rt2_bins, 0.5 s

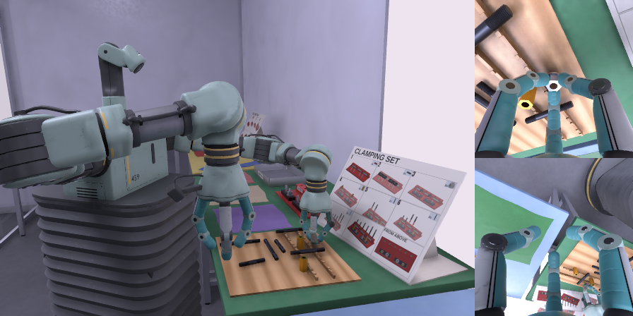R 482 -302 210, 0 0 -100, -43 90 0, 40, tips 0 -29 147, 24 14 147, -24 14 147. L 580 154 33, 0 0 -100, 87 49 0, 14, tips 0 14 146, 12 -8 146, -14 -8 146. Base. Camera 707 -835 486, -34 92 -20, 94 34 -3

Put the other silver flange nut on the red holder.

0 128 128 128 128 128 128 183 128 128 128 128 128 128 128 128 128 114 161 174 128 128 126 254 128 128 128 128 128 128 128 128 128 128 128 128
